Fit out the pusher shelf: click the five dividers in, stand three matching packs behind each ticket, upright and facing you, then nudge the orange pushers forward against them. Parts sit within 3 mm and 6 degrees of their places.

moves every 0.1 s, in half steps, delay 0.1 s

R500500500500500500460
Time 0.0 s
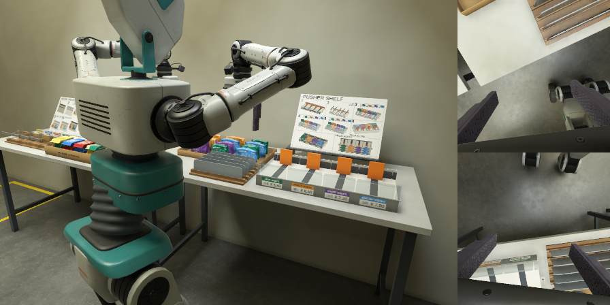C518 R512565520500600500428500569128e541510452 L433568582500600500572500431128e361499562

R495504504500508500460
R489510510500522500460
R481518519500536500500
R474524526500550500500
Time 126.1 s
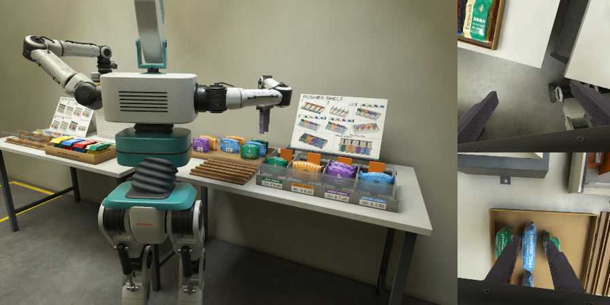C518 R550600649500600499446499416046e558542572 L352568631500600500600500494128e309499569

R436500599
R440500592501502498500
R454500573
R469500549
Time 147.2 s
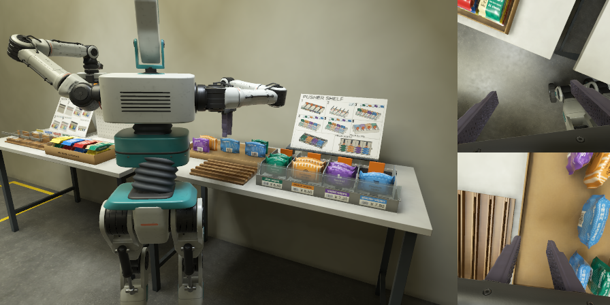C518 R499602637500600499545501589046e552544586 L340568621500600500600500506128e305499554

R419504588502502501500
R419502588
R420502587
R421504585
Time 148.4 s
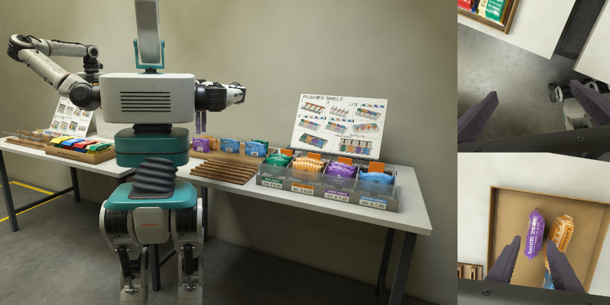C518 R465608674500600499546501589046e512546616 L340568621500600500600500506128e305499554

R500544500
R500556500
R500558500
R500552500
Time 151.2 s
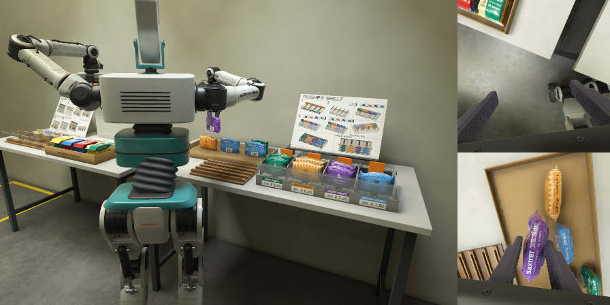C518 R486591658500600501577499564040e533540606 L340568621500600500600500506128e305499554

R600502426498556499500
R601500424498556499500
R601500424497556501500e565494399
R600500423497556501500
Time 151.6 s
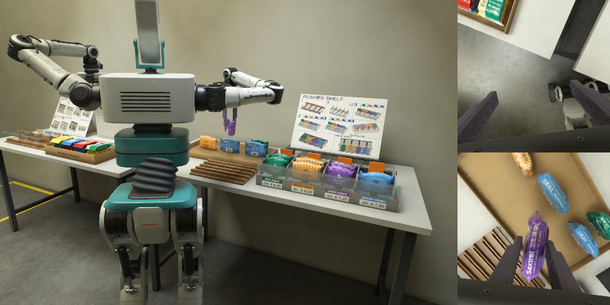C518 R508591642500600501597499526040e551541587 L340568621500600500600500506128e305499554

R599500425500556500500
R600498426498556499500
R600498426498556499500
R600498426498556499500
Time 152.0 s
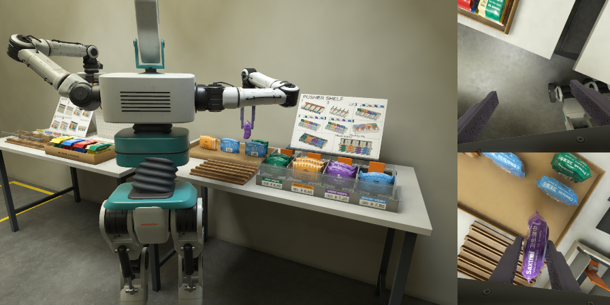C518 R530591626500600500599500483040e563540563 L340568620500600500600500506128e305499554

R600498426498554499500
R599498425500554500500
R599498425500556500500
R600498426498556499500e492502415
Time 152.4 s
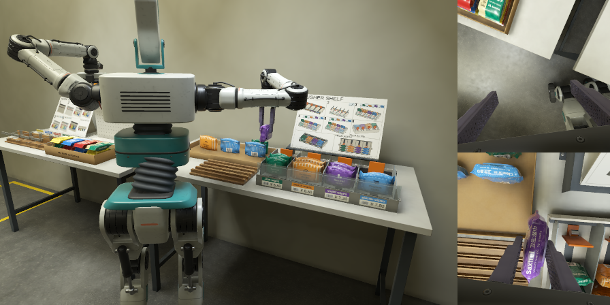C518 R552590609500600501583501444040e565539539 L340568621500600500600500506128e305499554

R599498428498554499500e488504429
R599498428498554499500e485500437
R600498426498554499500e484488443
R600496426500556500500e482480446
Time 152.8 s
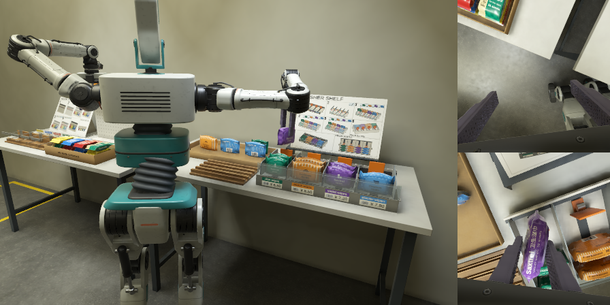C518 R574590593500600500552500415040e563539522 L340568621500600500600500506128e305499554

R600496426501556498500e485482460
R600498426499554497500e489494472
R599498428498554499500e494496487
R598498427498556499500e499498497
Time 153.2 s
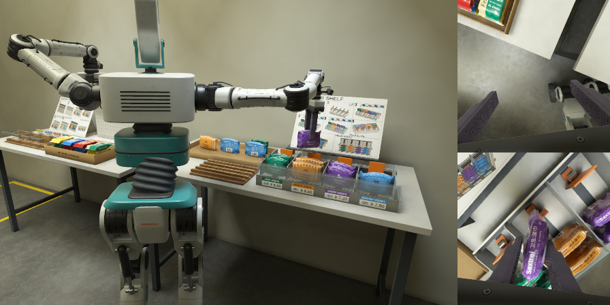C518 R597590577500600501513501401040e560537513 L340568621500600500600500506128e305499554

R600498426499556497500
R598498429499554497500
R592498432498550499500
R571498450498538499500
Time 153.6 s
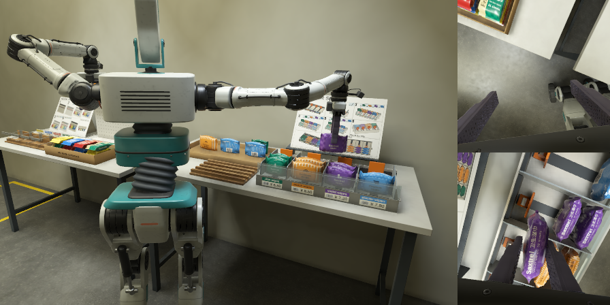C518 R618589561499600500471500404040e560535514 L340568620500600500600500506128e305499554

R549498467499526497500
R527498484499514497500
hold
hold
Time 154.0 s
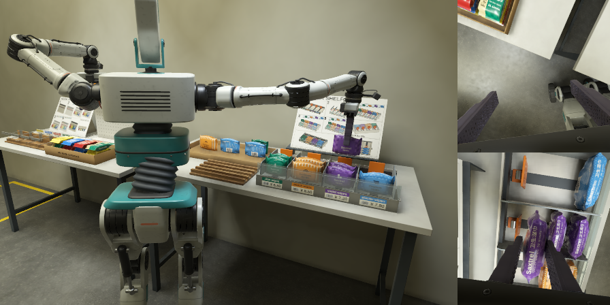C518 R628589554500600500454500411040e562534520 L340568620500600500600500506128e305499554

R499500502
R500504500
R500526500
R497550501
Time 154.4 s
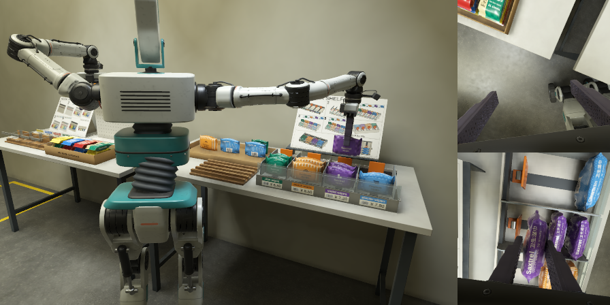C518 R628590554500600500455500411040e562534520 L340568621500600500600500506128e305499554

R497566501e497524489
R500574500e500526496
R502570501e499522497
R500560500
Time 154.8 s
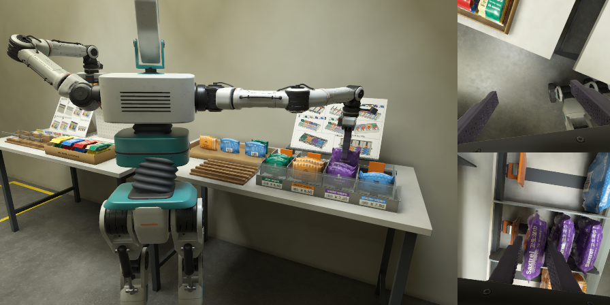C518 R627606554500600500455500411040e562539518 L340568621500600500600500506128e305499554

R500550500
R500540500
R500520500
R500504500
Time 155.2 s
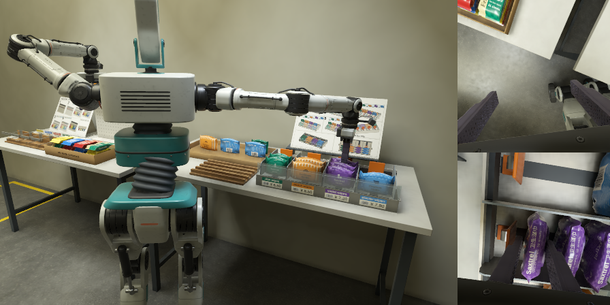C518 R627616554500600500455500411040e562542518 L340568621500600500600500506128e305499554

hold
hold
R500502500500500500506
hold
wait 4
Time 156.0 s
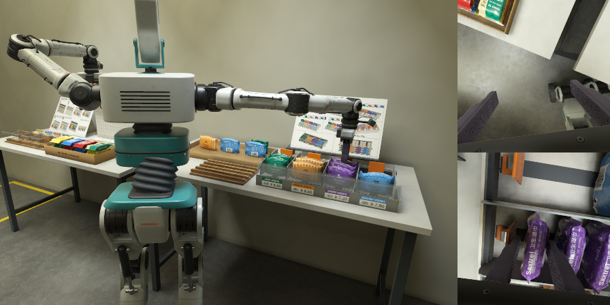C518 R627616554500600500455500411046e562542518 L340568621500600500600500506128e305499554

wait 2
R500474500
R496446502
R481428519
R462428538e496488488
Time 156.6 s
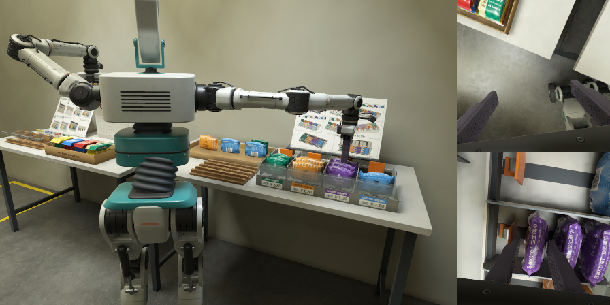C518 R627610555500600500455500411046e562540518 L340568621500600500600500506128e305499554

R438454558
R421486573
R414502581
R413506583
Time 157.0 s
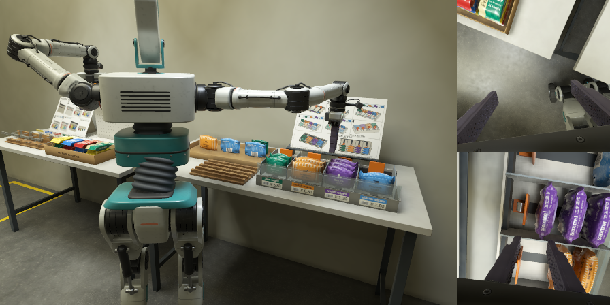C518 R615600566501600500455500411046e560538514 L340568620500600500600500506128e305499554

R414504585e507506519
R415504586e511508531
R419504588e514506542
R423502589e517506553
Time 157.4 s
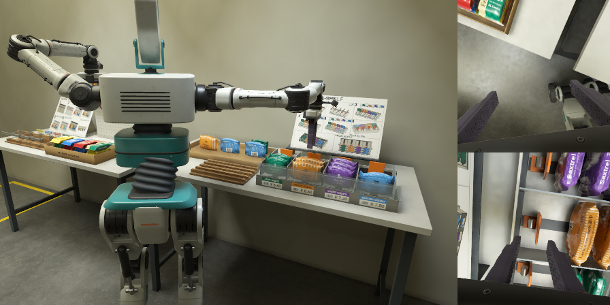C518 R596601585501600500455500411046e562538518 L340568620500600500600500506128e305499554

R426502593
R431504596
R434504598
R439502601
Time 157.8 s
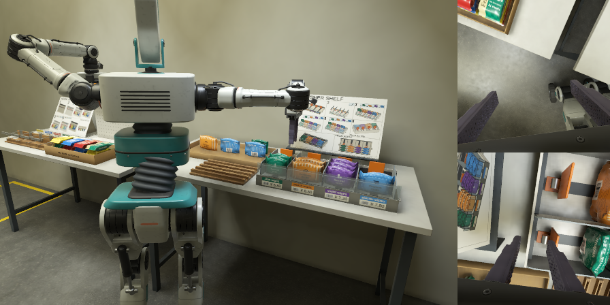C518 R579602605501600500455500411046e565539531 L340568620500600500600500506128e305499554

R444502604
R448504606
R451504609
R454502608
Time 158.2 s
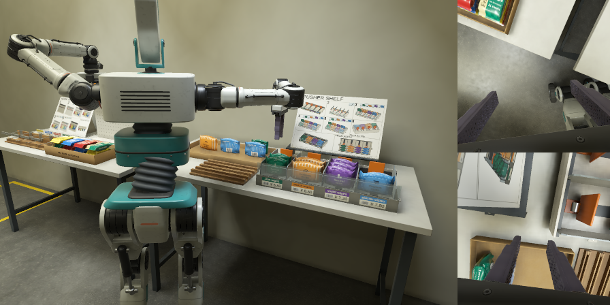C518 R567602628500600499455500411046e565541553 L340568620500600500600500506128e305499554

R456502609
R457502610
R459504607
R462508599e445496593
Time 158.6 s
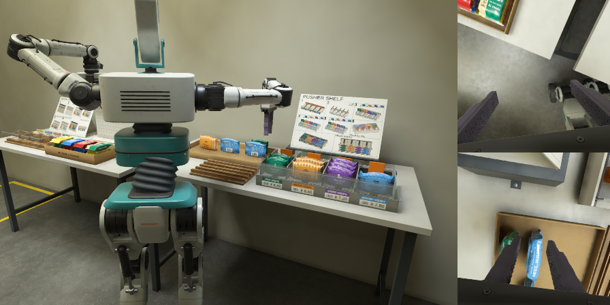C518 R556603651500600499455499411046e557543577 L340568621500600500600500506128e305499554

R474520571501502498500
R487526539
R498520515503500499500
hold
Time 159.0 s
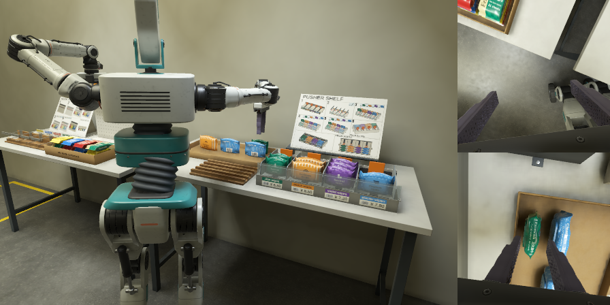C518 R550607667500600499454499411046e547543593 L340568621500600500600500506128e305499554

hold
hold
R499522497
R498546496
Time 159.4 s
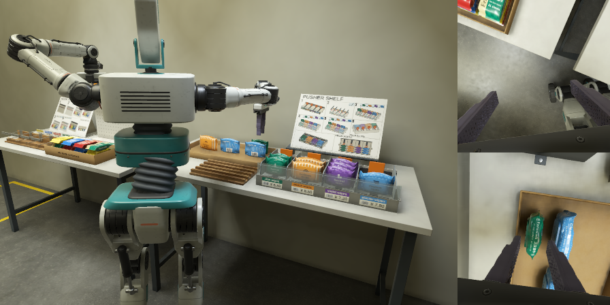C518 R550608668500600500454500411046e547543593 L340568621500600500600500506128e305499554

R498556499
R500558500500498500500
R500552500
R500542500
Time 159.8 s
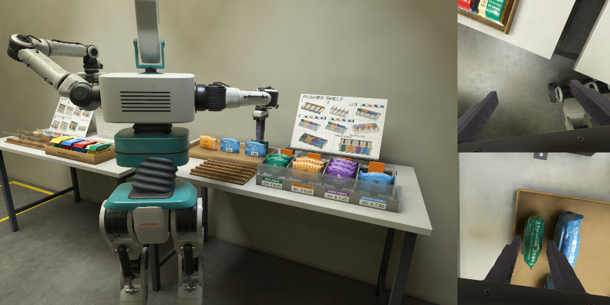C518 R550619667500600500455500411046e547548592 L340568621500600500600500506128e305499554

R500524500
hold
hold
hold
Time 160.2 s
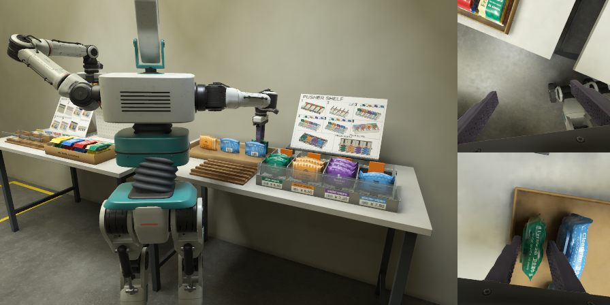C518 R550625667500600500455500411046e546550593 L340568621500600500600500506128e305499554

R499500502500500500492
hold
R500500500
hold
hold
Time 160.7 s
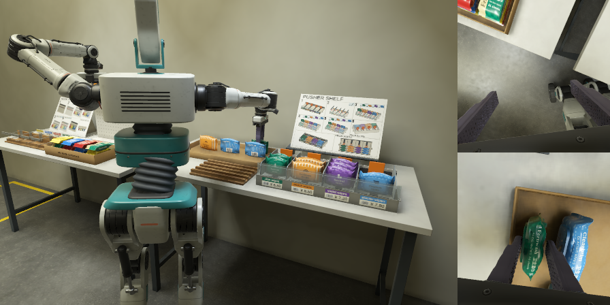C518 R550625667500600500455500411039e546550593 L340568621500600500600500506128e305499554

hold
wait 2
R500470500
R500438500
R499404502
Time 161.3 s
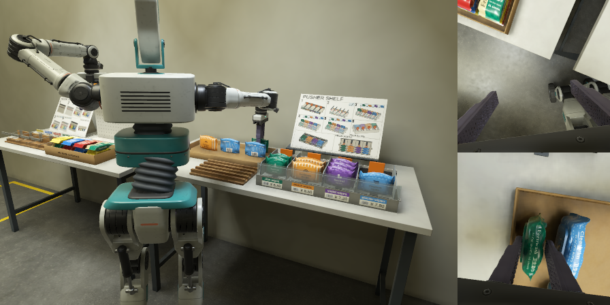C518 R550621667500600500455500411040e547549592 L340568621500600500600500506128e305499554

R499386497500498500500
R502384485500486500500
R506400471500470500500
R510438457500454500500
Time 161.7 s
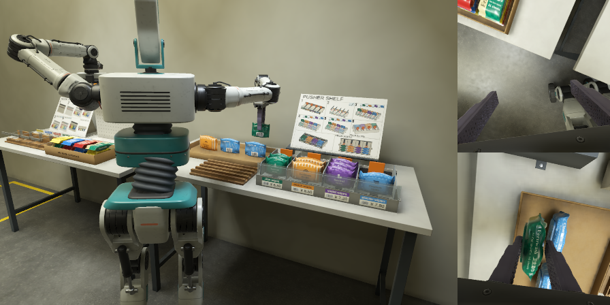C518 R550597665500600500462500408040e548541591 L340568621500600500600500506128e305499554

R512474446500442500500
R513492442497438501500
R511498441497436501500
R511498441500436500500
